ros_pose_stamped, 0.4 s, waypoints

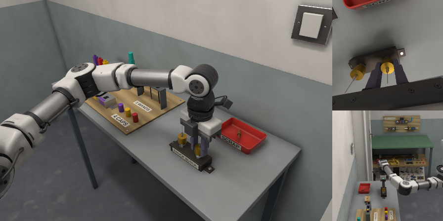R 721 -173 58, -1 0 -100, -4 -100 0, 27. Base. Camera 314 -517 566, 53 63 -57, 74 -67 -5
pose: {position: {x: 0.7207, y: -0.1735, z: 0.0584}, orientation: {x: -1.000, y: 0.022, z: 0.004, w: 0.000}}
gripper: {position: 0.0267}
base: {forward: 0.0000, left: 0.0000, turn_left: 0.000}

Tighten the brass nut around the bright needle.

pose: {position: {x: 0.7227, y: -0.1730, z: 0.0591}, orientation: {x: -0.928, y: 0.374, z: 0.003, w: -0.003}}
gripper: {position: 0.0367}
base: {forward: 0.0005, left: 0.0000, turn_left: 0.000}
